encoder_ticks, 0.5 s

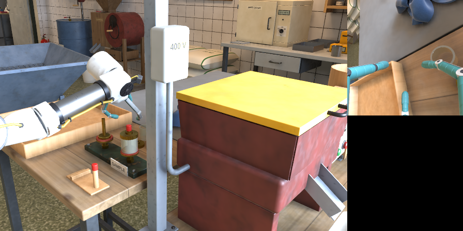R joints 24 26 -3 80 -128 67 -39, 711 -220 941, 59 40 -70, -58 -40 -71, 78, tips 0 -46 200, 40 23 199, -39 22 199. Torso joints 476. Base. Camera 27 -1099 1348, 68 64 -36, 69 -72 1
2325,2340,2015,2957,597,2811,1603,78,0,-46,200,40,23,199,-39,22,199,476,0,0,2048

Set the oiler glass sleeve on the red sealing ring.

2364,2364,2028,2868,639,2805,1536,78,0,-46,200,39,22,199,-39,22,199,476,0,0,2048
